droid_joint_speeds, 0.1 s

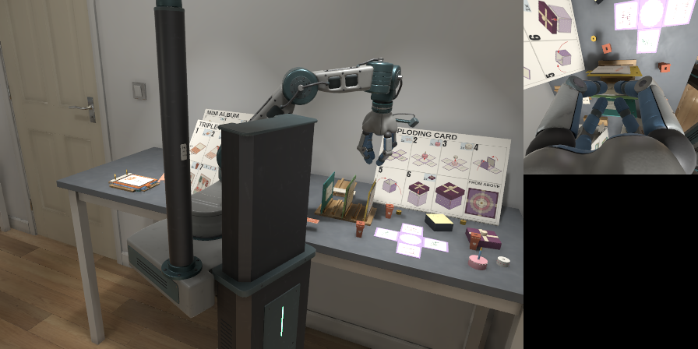R joints 70 66 32 60 -58 80 -141, -134 -531 215, 6 -15 -99, 47 88 -10, 24, tips 0 -21 157, 21 0 158, 0 22 158, -21 0 158. Torso joints 582. Base. Camera -679 553 557, 66 -68 -33, -71 -70 3

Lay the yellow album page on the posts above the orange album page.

[-0.29, 0.28, 0.60, -0.53, 0.15, -0.06, -0.27, 0.85, 0.000, 0.000, 0.000, 0.000, 0.000, 0.000, 0.000, 0.000, 0.000, 0.000, 0.000, 0.000, 0.000, 0.000, 0.000, 0.00]
